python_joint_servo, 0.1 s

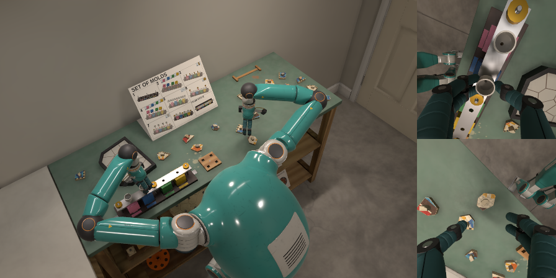R joints -38 91 86 134 -69 99 100, 287 -390 109, 0 -1 -100, -51 86 0, 67, tips 0 -43 145, 12 42 147, -12 42 147. L joints 114 72 -62 118 -73 99 79, 436 171 107, -4 0 -100, 100 9 -4, 24, tips 0 21 145, 12 -20 147, -12 -20 147. Torso joints 355. Base. Camera -374 516 1354, 47 -45 -76, -75 -66 -7
right.servo_j([-0.661, 1.596, 1.500, 2.338, -1.207, 1.727, 1.752])
right.gripper.move(0.067)
right.move_thumb(0.000, -0.043, 0.145)
right.move_index(0.012, 0.042, 0.147)
right.move_middle(-0.012, 0.042, 0.147)
left.servo_j([1.991, 1.262, -1.082, 2.055, -1.281, 1.729, 1.382])
left.gripper.move(0.024)
left.move_thumb(0.000, 0.021, 0.145)
left.move_index(0.012, -0.020, 0.147)
left.move_middle(-0.012, -0.020, 0.147)
torso.move(0.355)
base.move(0.000, 0.000, 0.000)

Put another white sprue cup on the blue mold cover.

right.gripper.move(0.068)
left.servo_j([1.983, 1.261, -1.085, 2.058, -1.289, 1.722, 1.382])
left.gripper.move(0.009)
left.move_thumb(0.000, 0.012, 0.142)
left.move_index(0.012, -0.013, 0.145)
left.move_middle(-0.012, -0.013, 0.145)
